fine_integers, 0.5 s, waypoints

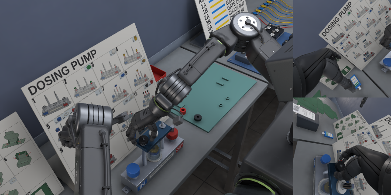R 449 89 170, 0 0 -100, 66 75 0, 38, tips 13 14 104, 20 65 105, 5 65 105, -8 34 55, -18 33 50. L 466 290 302, 0 0 -100, -99 15 0, 60, tips 13 11 103, 13 -87 104, 5 -37 62, -9 -34 56, -18 -33 50. Base. Camera -7 587 934, 50 -56 -66, -76 -65 -2
44923,8920,17023,-11066,-29389,35,3833,1279,1390,10433,1970,6475,10548,511,6493,10549,-802,3406,5512,-1787,3296,5013,46620,28957,30247,20410,-23846,36,6012,1274,1061,10321,1253,-8740,10435,486,-3681,6207,-853,-3395,5575,-1803,-3277,5012,0,0,0

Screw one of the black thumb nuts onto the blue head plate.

44997,8889,16859,-11069,-29388,39,2529,1292,1615,10439,1969,5422,10549,509,5541,10550,-804,3414,5478,-1772,3296,5017,46628,28977,30239,20408,-23844,37,5994,1262,1036,10329,1307,-8907,10423,485,-3680,6197,-857,-3410,5568,-1762,-3247,5033,4,3,-2
